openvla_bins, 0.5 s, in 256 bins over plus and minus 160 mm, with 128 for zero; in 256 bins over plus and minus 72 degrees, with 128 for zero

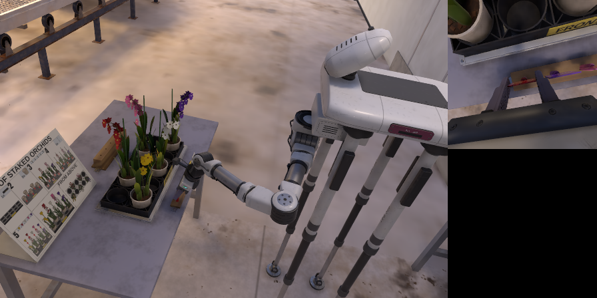R -197 185 1447, -52 62 58, 19 -58 79, 45. Base. Camera 1107, 13 -78 -61

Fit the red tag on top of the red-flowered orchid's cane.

129 121 122 128 128 128 86 128 128 128
